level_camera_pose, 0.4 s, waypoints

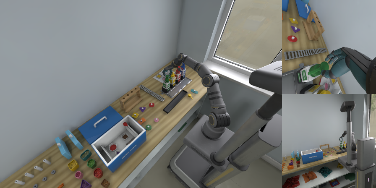R 193 846 997, 0 100 1, -97 0 23, 29, tips 12 18 104, 21 59 105, 4 61 105. Base. Camera 1059, -5 74 67, 100 6 0
R548711499500600501403500523029t500500500i500500500m500500500 B500500500

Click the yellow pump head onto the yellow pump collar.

R552704495501600500419500559042t501494500i499508500m501505500
